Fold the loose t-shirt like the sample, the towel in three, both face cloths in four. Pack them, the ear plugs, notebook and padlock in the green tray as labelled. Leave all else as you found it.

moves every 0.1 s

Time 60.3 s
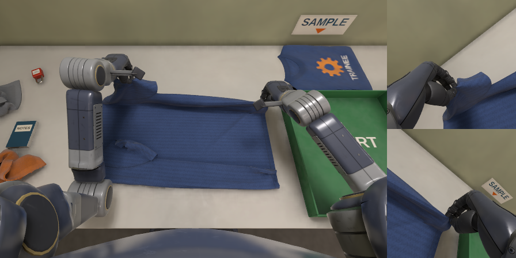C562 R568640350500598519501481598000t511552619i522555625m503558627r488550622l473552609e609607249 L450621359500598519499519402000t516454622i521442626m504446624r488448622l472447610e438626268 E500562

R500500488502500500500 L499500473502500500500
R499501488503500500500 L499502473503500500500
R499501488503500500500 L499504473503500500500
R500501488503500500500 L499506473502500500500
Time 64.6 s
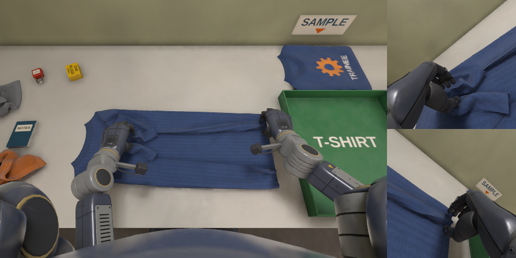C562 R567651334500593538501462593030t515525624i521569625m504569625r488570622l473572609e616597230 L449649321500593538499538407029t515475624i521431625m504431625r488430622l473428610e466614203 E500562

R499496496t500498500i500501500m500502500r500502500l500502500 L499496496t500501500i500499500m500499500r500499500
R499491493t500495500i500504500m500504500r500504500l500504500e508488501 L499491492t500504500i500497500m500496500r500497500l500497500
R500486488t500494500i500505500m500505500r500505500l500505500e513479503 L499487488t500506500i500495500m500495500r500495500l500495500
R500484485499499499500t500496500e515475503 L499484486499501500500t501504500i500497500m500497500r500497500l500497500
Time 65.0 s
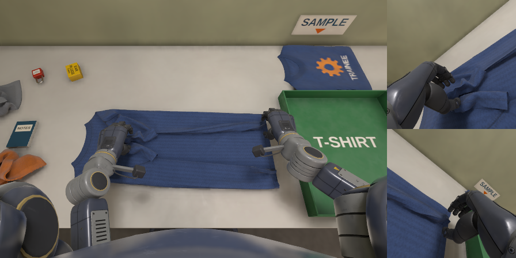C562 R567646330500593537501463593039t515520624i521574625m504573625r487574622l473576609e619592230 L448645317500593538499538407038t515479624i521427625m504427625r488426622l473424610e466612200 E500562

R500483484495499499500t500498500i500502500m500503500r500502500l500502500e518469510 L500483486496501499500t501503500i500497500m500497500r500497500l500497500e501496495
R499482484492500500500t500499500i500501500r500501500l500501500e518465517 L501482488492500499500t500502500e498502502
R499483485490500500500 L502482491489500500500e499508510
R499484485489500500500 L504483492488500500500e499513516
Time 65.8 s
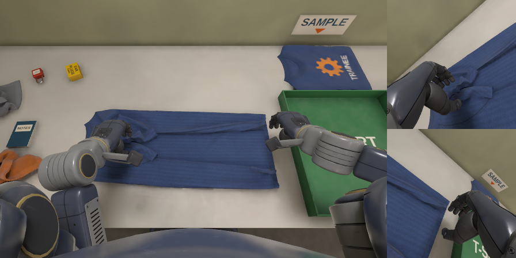C562 R567632315500600508501492600042t515519624i521575625m504576625r487576622l472577609e630561243 L453630308500600509499509400042t515482624i521425625m504424625r488424622l473422610e463620211 E500562

R498489485491500500500 L508486496490500500500
R498492489493500500500 L506491497493500500500
R499496494 L504495498
hold
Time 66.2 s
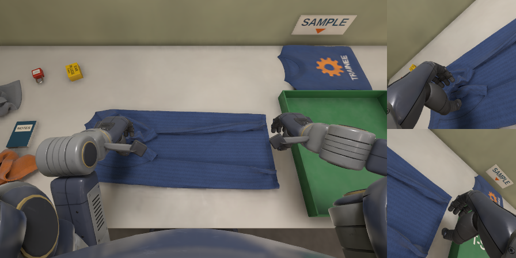C562 R567630311500600500501500600042t515519624i521575625m504576625r487576622l472577609e630551245 L456626307500600501500501400042t515482624i521425625m504424625r488424622l473422610e457627223 E500562

hold
R500499499
hold
R499494499e500493502 L499495499e500496502
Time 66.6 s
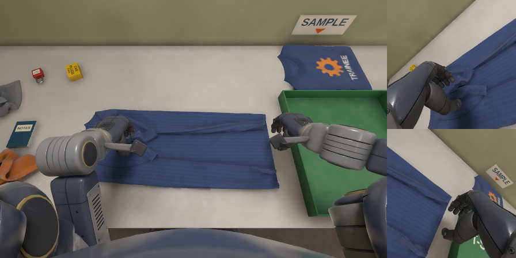C562 R567630311500600500501500600042t515519624i521575625m504576625r487576622l472577609e630551246 L456626307500600500499500400042t515482624i521425625m504424625r488424622l473422610e456627224 E500562

R499486499e500485502 L499487499e500488502
R499480499e500480501 L499480499e499483504
R499478499e500478500 L499478499e498482506
R499480499e500480500 L499480499e499482503
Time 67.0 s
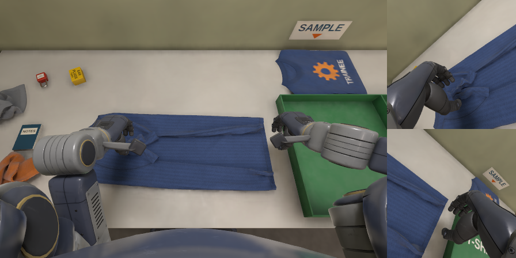C562 R567628311500600500501500600042t515519624i521575625m504576625r487576622l472577609e630550246 L456625307500600500499500400042t515482624i521425625m504424625r488424622l473422610e456628226 E500562

R500486499e500487501 L499486499e503479494
R500494499e500495500 Le503487493
hold
hold
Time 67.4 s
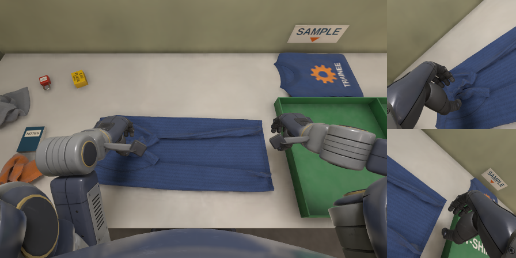C562 R567630311500600500501500600042t515519624i521575625m504576625r487576622l472577609e630550246 L455626307500600500499500400042t515482624i521425625m504424625r488424622l473422610e456627224 E500562

hold
hold
B499499500
R499499499 B493492500
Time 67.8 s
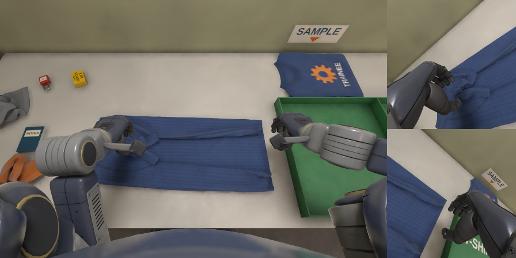C562 R567630310500600500501500600042t515519624i521575625m504576625r487576622l472577609e630550246 L456626307500600500499500400042t515482624i521425625m504424625r488424622l473422610e457627224 E500562

B484480500
L503498496500500500500 B475469500
L506497495 B469461500
B466457500
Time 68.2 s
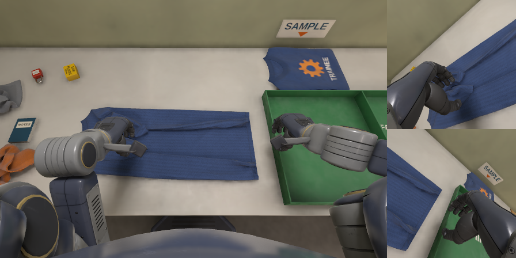C562 R567629310500600500501500600042t515519624i521575625m504576625r487576622l472577609e628550247 L456626306500600500499500400042t515482624i521425625m504424625r488424622l473422610e454627226 E500562

B466457500
B469462500
B476470500
B484480500
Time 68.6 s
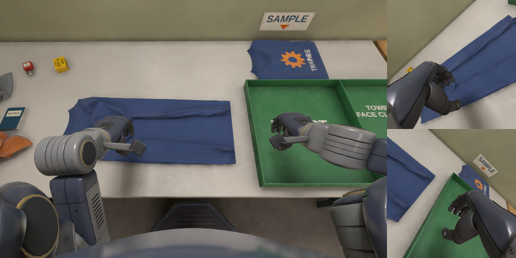C562 R566630311500600500501500600042t515519624i521575625m504576625r487576622l472577609e627550248 L455626307500600500499500400042t515482624i521425625m504424625r488424622l473422610e454627227 E500562

hold
hold
hold
hold
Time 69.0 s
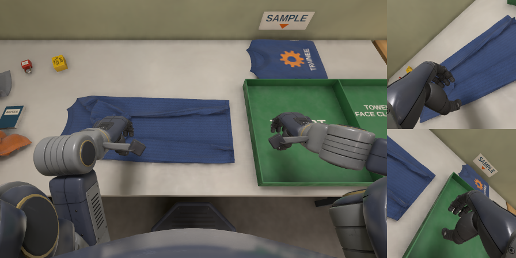C562 R567629310500600500501500600042t515519624i521575625m504576625r487576622l472577609e631550246 L456626307501600500499500400042t515482624i521425625m504424625r488424622l473422610e457627224 E500562

hold
R503500497500500500500
hold
hold
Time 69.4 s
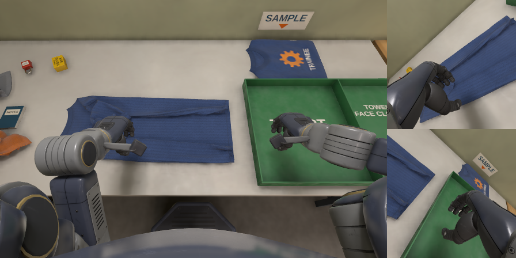C562 R567630311500600500501500600042t515519624i521575625m504576625r487576622l472577609e629550246 L456626307500600500499500400042t515482624i521425625m504424625r488424622l473422610e456627225 E500562

hold
hold
R497500499 L502500507
R495501498 L507501516
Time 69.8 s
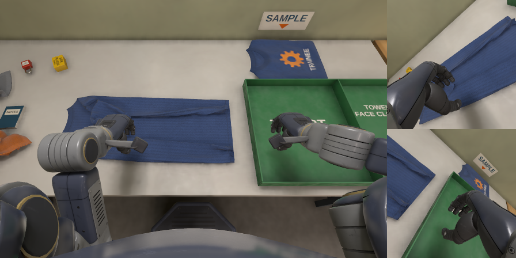C562 R566630311500600500501500600042t515519624i521575625m504576625r487576622l472577609e630550247 L457626309500600500499500400042t515482624i521425625m504424625r488424622l473422610e455628227 E500562

R493503499 L512502526
R491504500 L515503533
R490505500 L516503535
R489505499 L518504534
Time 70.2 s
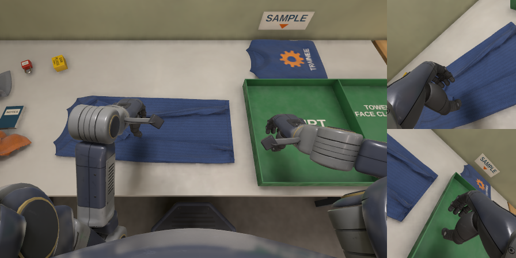C562 R563632311500600500501500600042t515519624i521575625m504576625r487576622l472577609e630556250 L464628323500600500499500400042t515482624i521425625m504424625r488424622l473422610e449630242 E500562

R489505498 L519504532
R490505498 L520504530
R490505499 L521505528
R489506499 L522505527
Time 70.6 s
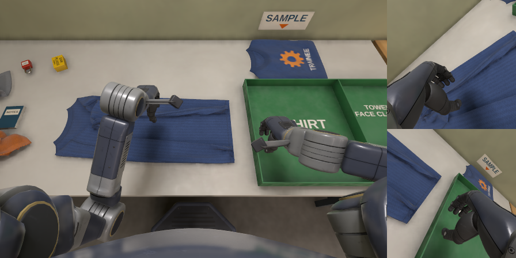C562 R558635311500600500501500600042t515519624i521575625m504576625r487576622l472577609e629562255 L473630337500600500499500400042t515482624i521425625m504424625r488424622l473422610e445630258 E500562

R489506499 L522505526
R490506498 L523506524
R490506498 L524506521
R490507499 L526506519
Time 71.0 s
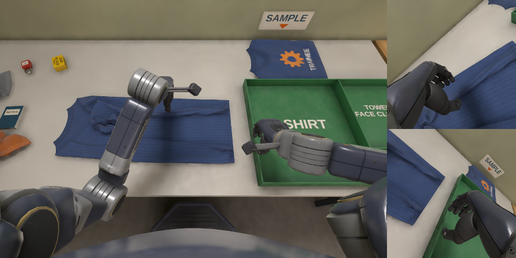C562 R554638310500600500501500600042t515519624i521575625m504576625r487576622l472577609e627569259 L484633347500600500499500400042t515482624i521425625m504424625r488424622l473422610e445627269 E500562

R489507499 L528506519
R489506499e494512513 L530507520
R489506499e494511513 L532508520
R489507499 L533508519
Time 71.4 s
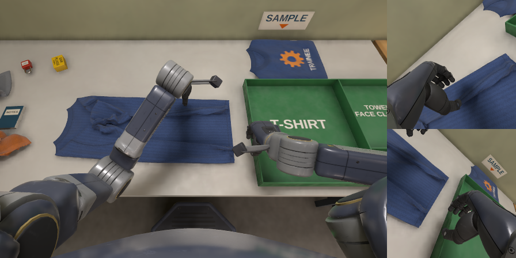C562 R549641310500600500501500600042t515519624i521575625m504576625r487576622l472577609e625575264 L498636357500600500499500400042t515482624i521425625m504424625r488424622l473422610e449623279 E500562

R489508499 L534508517
R489508498 L534509515
R489508498 L534510514
R490509499 L534511513
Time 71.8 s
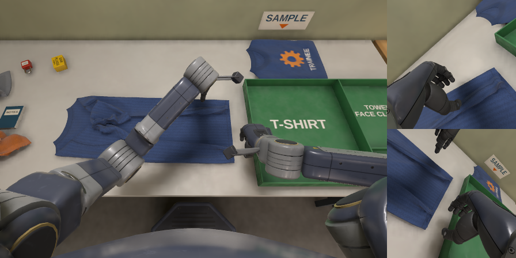C562 R545645310500600500501500600042t515519624i521575625m504576625r487576622l472577609e622581268 L514641364500600500499500400042t515482624i521425625m504424625r488424622l473422610e456618288 E500562

R490510499 L533512510
R489511499 L531514507
R489512499 L528515504
R490514499 L526517502
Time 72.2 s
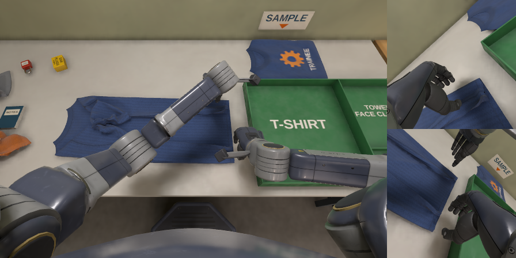C562 R540650310500600500501500600042t515519624i521575625m504576625r487576622l472577609e618587271 L528648367500600500499500400042t515482624i521425625m504424625r488424622l473422610e464613293 E500562

R490518498 L525522501
R491521498 L523526501
R493518499e493509504 L518523500
R494513499 L512516499
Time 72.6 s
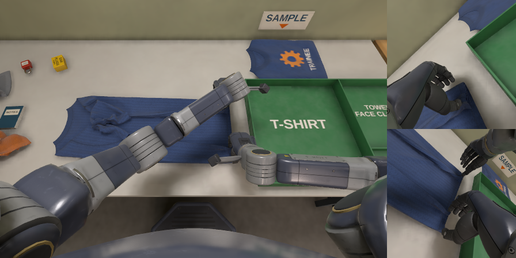C562 R537658310500600500501500600042t515519624i521575625m504576625r487576622l472577609e614593272 L537658367500600500499500400042t515482624i521425625m504424625r488424622l473422610e472609294 E500562

R496507499 L505509499
L501502499
hold
hold
hold
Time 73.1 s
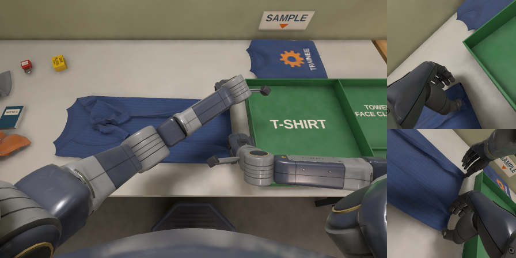C562 R537660310500600500501500600042t515519624i521575625m504576625r487576622l472577609e613594273 L538660367500600500499500400042t515482624i521425625m504424625r488424622l473422610e473609294 E500562

R499501500 L498501499
R499503500 L498503499
R499505500 L498505499
R499506500 L498506498
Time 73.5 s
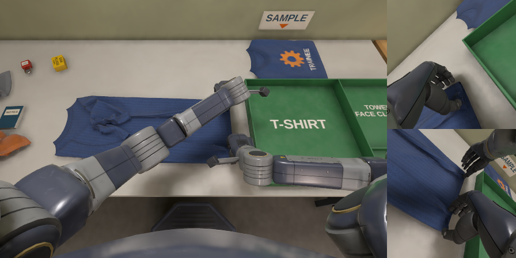C562 R537661310500600500501500600042t515519624i521575625m504576625r487576622l472577609e613594272 L538661367500600500499500400042t515482624i521425625m504424625r488424622l473422610e473609293 E500562

R499507500 L498506498
R499507500501500500500 L498506498
R499505500 L498505498
R499503500 L498504499
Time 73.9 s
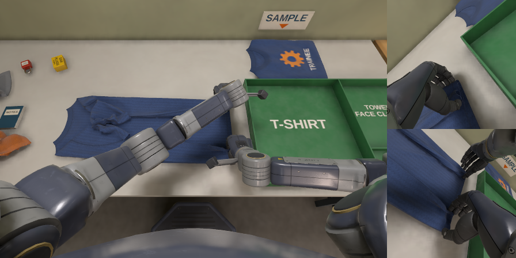C562 R537664311500600500501500600042t515519624i521575625m504576625r487576622l472577609e613595272 L537664367500600500499500400042t515482624i521425625m504424625r488424622l473422610e473610293 E500562

L499502499
hold
R500500499
hold
hold
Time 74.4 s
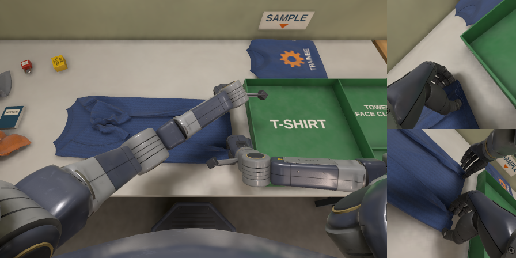C562 R537664311500600500501500600042t515519624i521575625m504576625r487576622l472577609e612595272 L538665367500600500499500400042t515482624i521425625m504424625r488424622l473422610e473610293 E500562

R499501499 L499500499
R499502499 L499501499
R499503499 L499502499
R499503499
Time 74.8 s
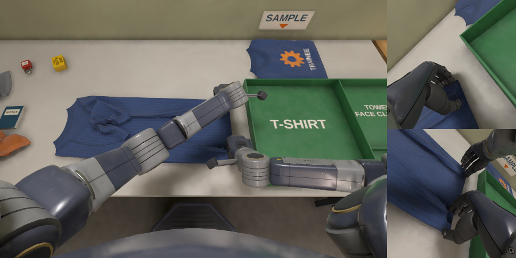C562 R537666311500600501501499600042t515519624i521575625m504576625r487576622l472577609e612596272 L538665367500600500499500400042t515482624i521425625m504424625r488424622l473422610e473610293 E500562

R499503499 L499501499
R499503499
R499504499i500501500 L499502499t501500500
hold
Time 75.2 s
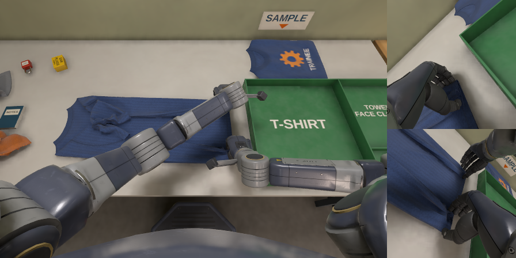C562 R537666311500600501501499600041t515519624i521575625m504575625r487576622l472577609e612596272 L538666367500600500499500400042t515482624i521425625m504424625r488424622l473422610e473610293 E500562

R499503499m500500501
R499502499t500502500i500498501m500498501r500498500l500498500 L499502499t500497500i500503500m500503500r500503500l500502500
R499502500t501509499i500497500m500499500r500495500l500495500 L499503499t501491499i500504500r500506500l500505500
Rt502519496i500491499m500496499r500495500l500495500 L499503498t501481496i500509499m500505499l500505500
R499503501t502526493i500487497m500493498r500495500l500496500 L498503497t503473493i499513497m500507498r500504500l500505500
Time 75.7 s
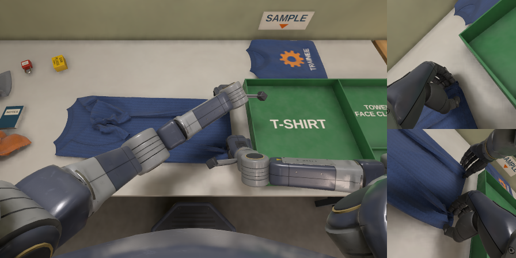C562 R537666312500600501501499600025t516532622i521570625m504572624r487571622l472573609e612596272 L538666367500600500499500400026t515471623i521431625m504429625r488430622l473427610e473610293 E500562

Ri500487497m500493499r500496500l500497500 L498502497t502477493i499512497m500507498r500504500l500504500
R499502500t501512496i500489497m500493499r500496500l500496500 L498501497t502484495i500509498m500506499r500505500l500505500
R499502500t501507498i500491498m500494500r500496500l500495500 L499501497i500507498m500505499r500505500l500505500
R499503500t501507498i500491498r500496500l500495500 L499501497t501491497i500508498m500505499r500504500
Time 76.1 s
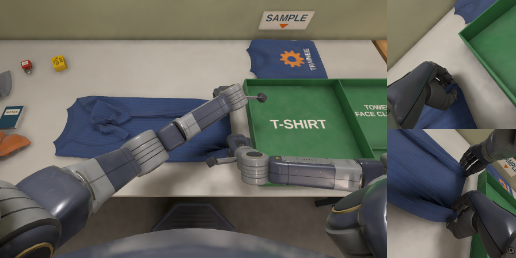C562 R537666313500600501501499600006t517543619i521563623m504565623r487566622l472568609e612596272 L538666366500600500499500400008t516459620i521437624m504435624r488435622l473433610e473611292 E500562

R499503500m500496500r500497500 L499502496t501490497i500509498m500505499r500503500l500503499
R499503500t501509497i500490498m500495499r500497500l500497500 Li500510498m501505500r500503500l500503499
R499503501r500497500 L499503497t501489496m501505499r500503500l500503500
R499503501t501510497l500498500 L499503496t501488496i500511497m500506499r500503500
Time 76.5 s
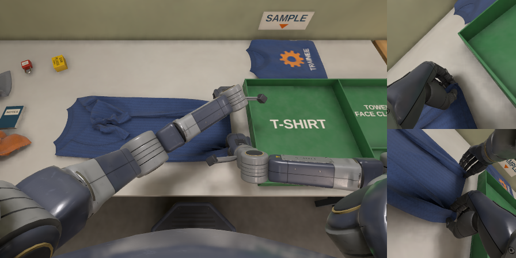C562 R537666314500600501501499600004t517543620i521561624m504563623r488562622l472564609e612596273 L538666365500600501499501400006t516458620i521437625m504437624r487438622l473437609e473611292 E500562

R499503501499500500500t501511496i499490497m500496499r500498500l500498500 L499503496r500503500l500502500
R500503501i499490497m501495499r500498500l500498500 L498504496i499512496m500506498r500503500l500502500
R500503502t501512495l500498500 L498504496t501487495r500503499l500502500
R500503502 L499504496i499513496
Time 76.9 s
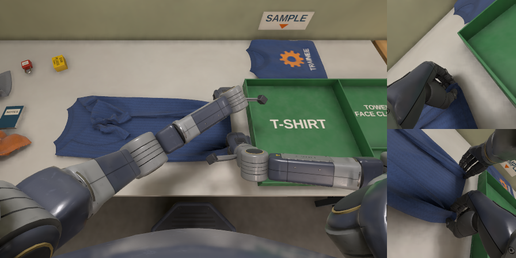C562 R537666315500600501501499600004t517543621i521561624m504561623r488560622l472561609e612596273 L538666364501600501499501400006t516458621i520437625m504437624r487440622l473439609e472612292 E500562

R500504502t501513495i500489497r500499500 L499504496m500506498
Rm500496499l501499500 Lr500502500l500501500
R500503500r500499500
R500503500t501514494i499489496m500495499r500498500l500498500 Lt501487494
Li500514496
hold
Lm501506498r500502499
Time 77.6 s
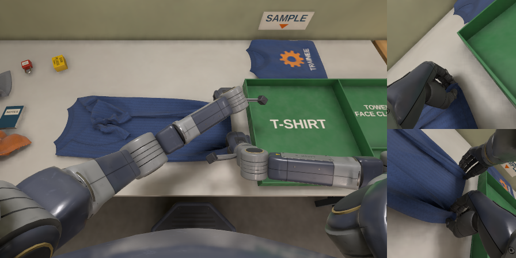C562 R537666315500600501501499600003t517542621i521560624m504561624r488557622l472559609e612596273 L538666364501600501499501400005t516458621i521437625m504438624r487441622l472440609e472612291 E500562

Rt501515494i500488496m500495498 Lt501486494l500501500
hold
Lm500506498r501502500
hold
R500502500 L498503498
R500499500 L498500498499500501500m500507498
R499495500 L497496498t501485494r500502499
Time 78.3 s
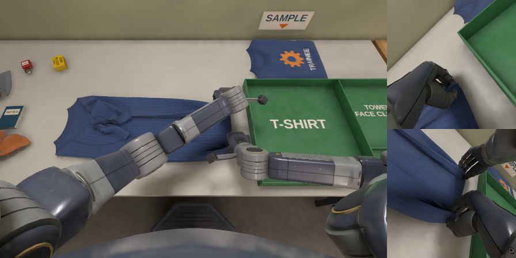C562 R537665315500600500501500600003t517543621i522561625m504561624r488557622l472559609e612596273 L537666363500600500499500400005t517458621i521438625m504439625r488441622l472441609e472612291 E500562

R499491500m500494499r500499500l500499500 L497491499r500503499l500501500
R498488499 L497487499i499514496
R497487499t501515493i499487496 L497486499t501484493i499514495
R497487499t501516493m500494498r500499500 L498486499t501483493m500506498l500501500
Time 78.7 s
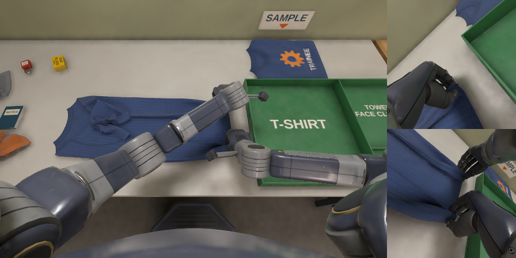C562 R536660315500600500501500600002t517543621i522560625m504559625r488556622l472558609e612595273 L536661363500600500499500400005t516459622i520439625m504440625r488443622l472442609e471612291 E500562

R498487499l500499500 L498486499i500514495r500502500
R498487499t501517493i499486496r500499500 L498486499
R498487499499500500500i499486495r500499500l501499500 L498486499m501507497
R498489499m501494498r500499500l501499500 L498488500t501482492l500501500
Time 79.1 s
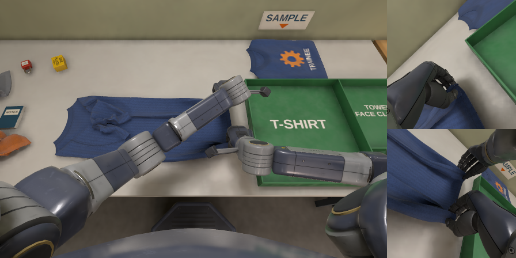C562 R536655315500600499501501600002t516542622i521560626m503559625r488555622l472557609e613594274 L536655363500600500499500400005t517459622i521439625m504440625r487443622l472443609e470612291 E500562

R498492500t501519492i499486495r500498500l500498500 L498491500
R498495499m501493497 L498495499
Ri499485495
L499499499
hold
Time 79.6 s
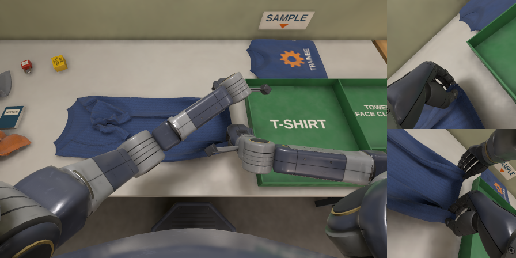C562 R535653315500600499501501600002t517542623i522560626m504559625r488553622l472555609e612594275 L536653363500600500499500400005t517459622i521439625m505440625r487443622l472443609e470612292 E500562

Rt501520491r500499500l500499500
Rm500492497
Ri498484494 Lr500502499
R499497499 L498497499
R498492499 L497492499
R495486499e497498507 L496485499
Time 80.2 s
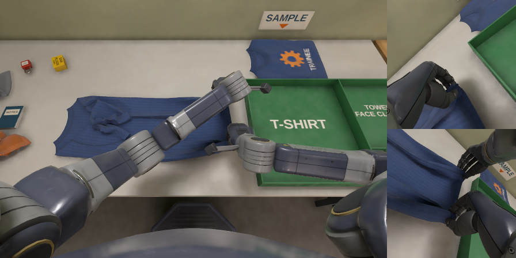C562 R535651315500600499501501600002t516542623i521560626m504558625r488552622l472554609e612594275 L535651363500600500499500400005t517459622i521439625m505440625r487444622l472443609e470612292 E500562

R493480499501501499500e495500510 L494479499
R492477499e494502510 L492477499
R490478498500500500500e492502510 L491477499
R489478498500500499500e489503514 L490477500500501499500
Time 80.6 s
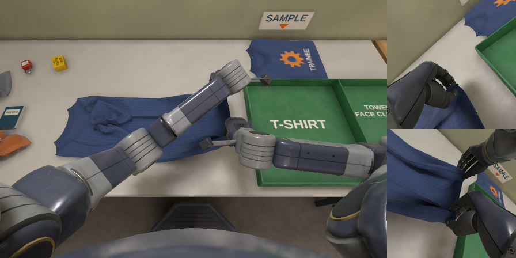C562 R531642315500600500502500600002t516542623i521560626m504558625r488552622l472554609e610594279 L532642363500600500499500400005t517459622i521439625m505440625r487444622l472443609e469611293 E500562

R489478499500500497500 L489477500500501497500
R487479500500500494500 L487478499500500494500
R485479500500500492500 L486479499500500492500
R484479500500500491500 L484479500499500492500
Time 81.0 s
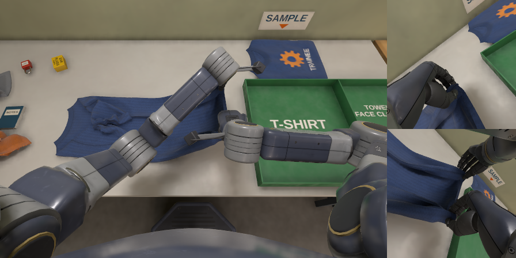C562 R526632315510600500502500600002t516542623i521560626m504558625r488552622l472554609e599597290 L527632363509600500498500400005t517459622i521439625m505440625r487444622l472443609e465613293 E500562

R484480500500500491500 L484479501500500492500i499514495
R485483499500500492500e467487533 L486482500500500492500
R487487499500500494500e476467537 L488487499500500494500
R492491500501500496500e485465529 L492492499500500496500
